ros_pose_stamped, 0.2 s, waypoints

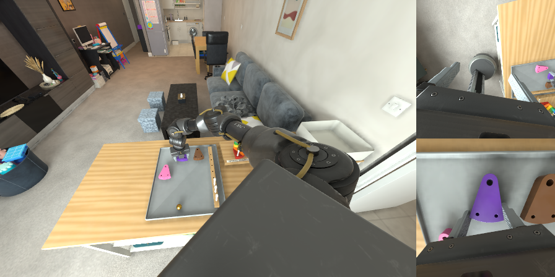R 623 -327 22, 16 -8 -98, -45 -89 0, 67. L 450 299 429, 0 0 -100, 44 -90 0, 110. Base. Head -45 45. Camera 108 -57 755, 50 -50 -71, -71 -71 0
right_pose: {position: {x: 0.6231, y: -0.3270, z: 0.0218}, orientation: {x: 0.969, y: -0.231, z: 0.085, w: 0.018}}
right_gripper: {position: 0.0668}
left_pose: {position: {x: 0.4504, y: 0.2995, z: 0.4292}, orientation: {x: 0.974, y: 0.228, z: 0.000, w: 0.002}}
left_gripper: {position: 0.1100}
base: {forward: 0.0000, left: 0.0000, turn_left: 0.000}
head: {pan: -0.785, tilt: 0.784}

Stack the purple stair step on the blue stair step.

right_pose: {position: {x: 0.6154, y: -0.3436, z: 0.0657}, orientation: {x: 0.989, y: -0.120, z: 0.087, w: 0.009}}
right_gripper: {position: 0.0510}
left_pose: {position: {x: 0.4504, y: 0.2995, z: 0.4292}, orientation: {x: 0.974, y: 0.227, z: 0.002, w: -0.001}}
head: {pan: -0.773, tilt: 0.785}
